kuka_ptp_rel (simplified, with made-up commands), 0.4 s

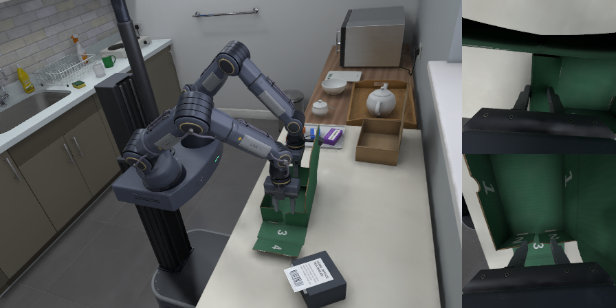R joints 0 54 13 93 -45 45 -48, 505 -117 81, 3 1 -100, 100 2 3, 46. L joints -36 63 -40 93 23 39 -3, 497 109 71, 0 1 -100, 4 -100 -1, 34. Torso joints 579. Base. Camera 763 -940 899, -38 74 -55, 92 37 -14

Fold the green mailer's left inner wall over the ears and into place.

R: GRIP(49.6)
L: PTP_REL {A1 1.96, A2 0.90, A3 2.02, A4 3.37, A5 1.30, A6 -8.94, A7 -1.96}
L: GRIP(33.7)
